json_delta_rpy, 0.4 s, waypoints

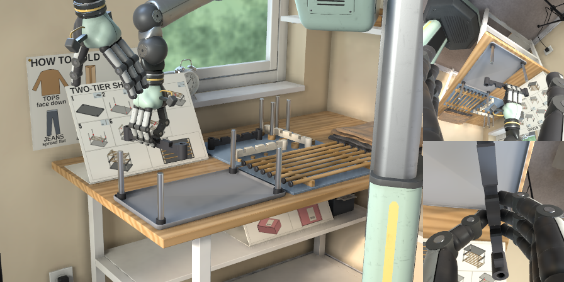R 509 17 185, 2 3 -100, 45 89 4, 8, tips 0 -13 144, 23 12 147, 0 12 146, -23 13 146. L 461 363 404, -4 -26 -96, 99 -14 0, 126, tips 0 76 145, 23 -74 147, 0 -74 147, -23 -74 147. Base. Camera -114 1518 666, 28 -92 -29, -96 -29 1

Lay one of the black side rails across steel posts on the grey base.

{"right": {"position": {"x": 14.9, "y": 60.5, "z": -3.8}, "rotation": {"roll": -2.1, "pitch": 1.2, "yaw": -10.6}, "grip": 0.00, "thumb": {"thumb_x": 0.0, "thumb_y": 28.6, "thumb_z": -16.5}, "index": {"index_x": 0.0, "index_y": -18.4, "index_z": -8.5}, "middle": {"middle_x": 0.0, "middle_y": -17.9, "middle_z": -7.9}, "ring": {"ring_x": 0.0, "ring_y": -16.8, "ring_z": -7.8}}, "left": {"position": {"x": -0.2, "y": 0.1, "z": 0.1}}}
